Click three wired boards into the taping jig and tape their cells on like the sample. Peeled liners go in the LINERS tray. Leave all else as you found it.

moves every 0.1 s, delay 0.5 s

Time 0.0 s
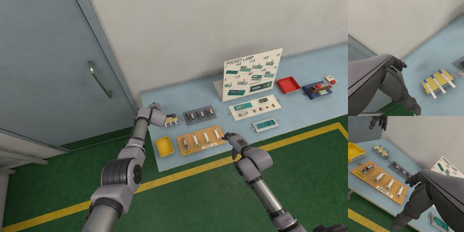C565 R575708298500600500471500596096t515488623i526605624m505606625r484606622l460602603e601641198 L478713348500600500529500404096t515512623i526395624m505394625r484394622l460398603e463621258

hold
B499497505
B497491517
B494481533
B491471549
B489464560
B488460570
B488458574
B488458574
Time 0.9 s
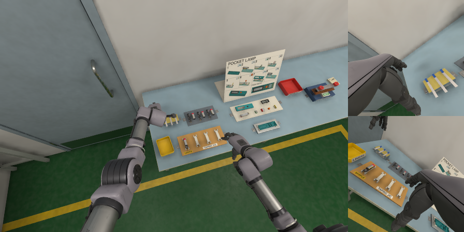C566 R576710298500600500470500595096t515488623i526605624m505606625r484606622l460602603e602643197 L478714346500600500530500405096t515512623i526395624m505394625r484394622l460398603e465623256

B489461566
B490467556
B492475544
B495485528
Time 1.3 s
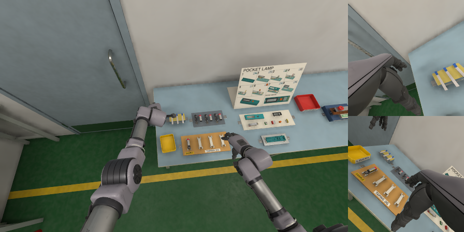C565 R574708305500600500468500595096t515488623i526605624m505606625r484606622l460602603e600641204 L475713352500600500532500405096t515512623i526395624m505394625r484394622l460398603e463621262

hold
hold
hold
hold
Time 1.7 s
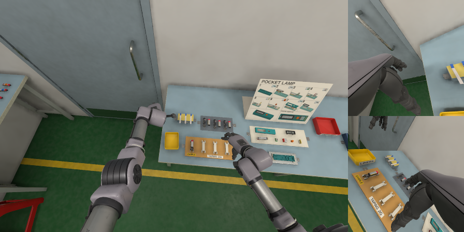C565 R578709301500600500469500595096t515488623i526605624m505606625r484606622l460602603e603643200 L480714349500600500531500405096t515512623i526395624m505394625r484394622l460398603e466622259

hold
hold
hold
Rr500498500
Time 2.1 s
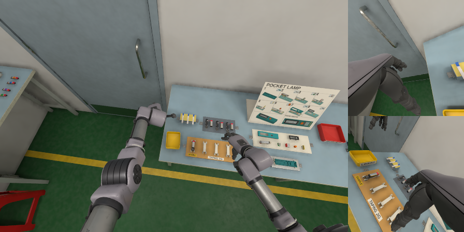C565 R576707299500600500471500596096t515488623i526605624m505606625r484606622l460602603e601640199 L479711349500600500529500404096t515512623i526395624m505394625r484394622l460398603e464619259

Rr502475500l502490504
Rr505445484l508461504
Rr504441458l512439482
Rr502461446l510448455
Rr500488463l504476457
Rr500498484
Rr500500495l500500493
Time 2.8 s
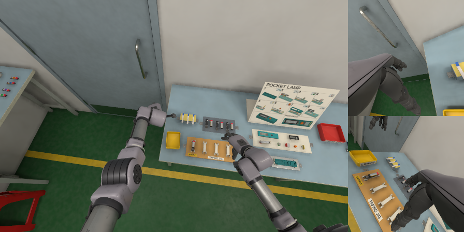C565 R576707299500600500471500596096t515488623i526605624m505606625r485591623l462596606e601640199 L479711349500600500529500404096t515512623i526395624m505394625r484394622l460398603e464619259

R500501501t500502501i500498501m500498500l500500495 L498500500
R500503506499498499500t500505501i499495501m500494500 L492500500500499501500
R500506512498495497500t500508501i499492501m500491500 L483500500500497501500
R501509520496491495500t500510501i499490500m500490500 L472499501500495502500
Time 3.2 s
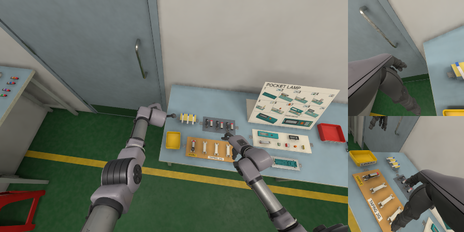C565 R576707299500600500471500596096t515488623i526605624m505606625r489540569l473537565e601640199 L479711349500600500529500404096t515512623i526395624m505394625r484394622l460398603e464619259

R500511525495489495500t500511500i499490500m500489500 L462498501500494503500
R499510532494486495500t500511500i499490500m500489500 L452498500500492504500
R497508535494483495500t500511500i499490500m500489500 L447497498500491504500
R495504536494482496500t500511500i499489500m500489500 L445495497500491505500
